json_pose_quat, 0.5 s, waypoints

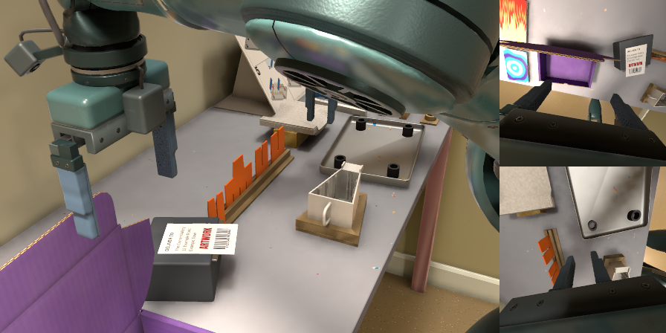R 450 -247 137, 1 0 -100, -100 -9 -1, 30. L 429 331 288, 0 0 -100, 0 -100 0, 110. Base. Camera 110 656 555, 43 -76 -48, -88 -47 -4
{"right": {"position": [0.450, -0.247, 0.137], "rotation": [0.003, -0.740, 0.673, -0.003], "gripper": 0.030}, "left": {"position": [0.429, 0.331, 0.288], "rotation": [0.000, -1.000, 0.000, 0.000], "gripper": 0.110}, "base": [0.000, 0.000, 0.000]}

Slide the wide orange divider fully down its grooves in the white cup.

{"right": {"position": [0.536, -0.247, 0.110], "rotation": [0.001, -0.706, 0.709, 0.001]}}
